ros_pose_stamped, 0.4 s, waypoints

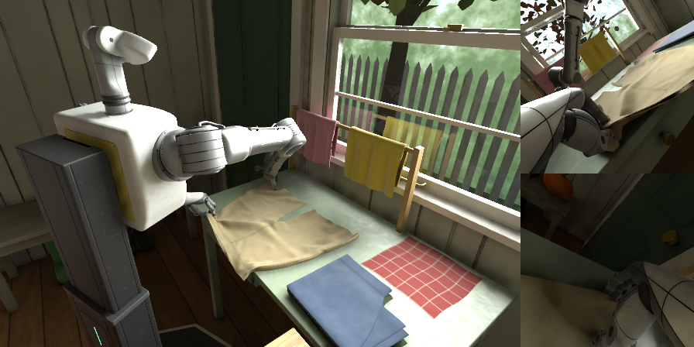R 778 -22 817, 10 -11 -99, 75 66 0, 56, tips 13 14 134, 24 84 135, 7 88 135, -11 88 131. L 371 46 838, 30 -27 -92, -67 62 -40, 0, tips 20 -55 129, 23 -68 137, 5 -60 134, -11 -57 132. Base. Camera -407 -726 1598, 74 49 -46, 54 -84 -2
right_pose: {position: {x: 0.7778, y: -0.0218, z: 0.8168}, orientation: {x: 0.412, y: 0.908, z: -0.028, w: 0.066}}
right_gripper: {position: 0.0564}
right_thumb: {thumb_x: 0.0125, thumb_y: 0.0136, thumb_z: 0.1339}
right_index: {index_x: 0.0244, index_y: 0.0845, index_z: 0.1349}
right_middle: {middle_x: 0.0066, middle_y: 0.0880, middle_z: 0.1353}
right_ring: {ring_x: -0.0113, ring_y: 0.0880, ring_z: 0.1312}
left_pose: {position: {x: 0.3714, y: 0.0460, z: 0.8384}, orientation: {x: -0.391, y: 0.897, z: -0.186, w: 0.084}}
left_gripper: {position: 0.0000}
left_thumb: {thumb_x: 0.0197, thumb_y: -0.0552, thumb_z: 0.1293}
left_index: {index_x: 0.0226, index_y: -0.0676, index_z: 0.1368}
left_middle: {middle_x: 0.0053, middle_y: -0.0596, middle_z: 0.1336}
left_ring: {ring_x: -0.0110, ring_y: -0.0568, ring_z: 0.1317}
base: {forward: 0.0000, left: 0.0000, turn_left: 0.000}

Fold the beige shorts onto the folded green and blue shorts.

right_pose: {position: {x: 0.7776, y: -0.0209, z: 0.8152}, orientation: {x: 0.414, y: 0.907, z: -0.031, w: 0.067}}
right_gripper: {position: 0.0480}
right_thumb: {thumb_x: 0.0132, thumb_y: 0.0230, thumb_z: 0.1331}
right_index: {index_x: 0.0247, index_y: 0.0816, index_z: 0.1349}
right_middle: {middle_x: 0.0066, middle_y: 0.0850, middle_z: 0.1343}
right_ring: {ring_x: -0.0114, ring_y: 0.0820, ring_z: 0.1312}
left_pose: {position: {x: 0.3719, y: 0.0461, z: 0.8384}, orientation: {x: -0.394, y: 0.896, z: -0.186, w: 0.085}}
left_thumb: {thumb_x: 0.0225, thumb_y: -0.0795, thumb_z: 0.1142}
left_index: {index_x: 0.0214, index_y: -0.0388, index_z: 0.1245}
left_middle: {middle_x: 0.0058, middle_y: -0.0509, middle_z: 0.1292}
left_ring: {ring_x: -0.0110, ring_y: -0.0573, ring_z: 0.1317}
base: {forward: 0.0001, left: 0.0000, turn_left: 0.000}
